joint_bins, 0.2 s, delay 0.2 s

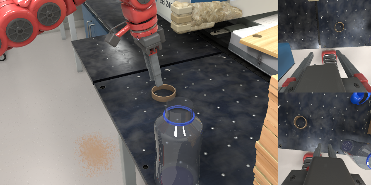R joints 59 26 -36 7 -16 -33 8, 700 -230 1085, 20 0 -98, -2 -100 0, 22. L joints -20 36 7 1 -5 -38 4, 710 78 1224, 0 0 -100, 0 -100 0, 80. Torso joints 820. Camera 404 -837 1484, 32 77 -55, 91 -40 -4

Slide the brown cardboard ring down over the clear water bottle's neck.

94 116 139 136 97 134 123 69 128 128 128 128 128 128 128 255 128
